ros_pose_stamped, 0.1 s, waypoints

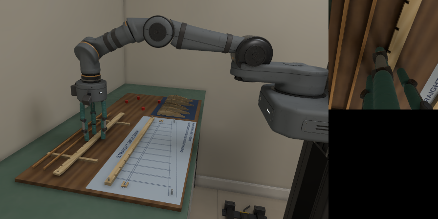R 723 64 834, 0 0 -100, -50 -87 0, 50. Base. Camera 331 786 1224, 18 -92 -34, -98 -20 4
pose: {position: {x: 0.7225, y: 0.0641, z: 0.8342}, orientation: {x: -0.966, y: 0.259, z: 0.001, w: 0.001}}
gripper: {position: 0.0496}
base: {forward: 0.0000, left: 0.0000, turn_left: 0.000}

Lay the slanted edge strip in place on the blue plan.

pose: {position: {x: 0.7226, y: 0.0640, z: 0.8350}, orientation: {x: -0.966, y: 0.259, z: 0.001, w: 0.005}}
